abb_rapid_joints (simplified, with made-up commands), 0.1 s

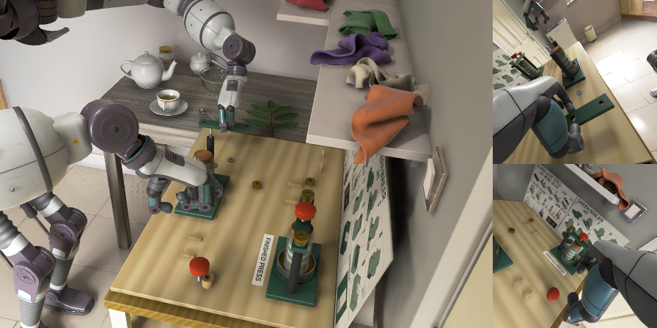R joints 105 70 -77 119 69 -60 32, 687 -276 231, 2 1 -100, 93 37 2, 29, tips 24 24 134, 25 92 135, 8 54 93. L joints 98 72 -87 107 112 -54 -57, 610 311 79, 0 0 -100, -17 99 0, 13, tips 24 -34 133, 27 -80 136, 9 -55 79. Torso joints 451. Base. Camera 936 -907 841, -16 80 -58, 97 24 6
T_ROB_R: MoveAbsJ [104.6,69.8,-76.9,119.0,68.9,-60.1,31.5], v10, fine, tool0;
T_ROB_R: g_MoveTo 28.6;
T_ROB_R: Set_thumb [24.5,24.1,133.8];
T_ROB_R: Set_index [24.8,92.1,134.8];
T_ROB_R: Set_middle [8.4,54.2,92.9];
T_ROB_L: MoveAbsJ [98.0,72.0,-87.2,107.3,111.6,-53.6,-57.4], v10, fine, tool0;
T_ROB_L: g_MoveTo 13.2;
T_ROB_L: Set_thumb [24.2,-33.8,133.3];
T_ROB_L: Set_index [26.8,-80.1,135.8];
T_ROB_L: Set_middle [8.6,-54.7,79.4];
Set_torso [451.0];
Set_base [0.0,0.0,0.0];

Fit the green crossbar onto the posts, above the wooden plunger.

T_ROB_R: MoveAbsJ [104.5,69.8,-76.9,119.0,68.8,-60.1,31.6], v10, fine, tool0;
T_ROB_R: Set_thumb [24.4,24.2,133.9];
T_ROB_R: Set_index [24.8,92.1,134.7];
T_ROB_R: Set_middle [8.4,54.2,93.0];
T_ROB_L: MoveAbsJ [99.6,73.5,-87.1,113.4,104.6,-48.8,-41.7], v300, fine, tool0;
T_ROB_L: g_MoveTo 0.0;
T_ROB_L: Set_thumb [26.5,-50.3,126.6];
T_ROB_L: Set_index [29.5,-62.2,126.9];
T_ROB_L: Set_middle [8.6,-55.8,78.8];
Set_base [-0.1,0.1,0.0];
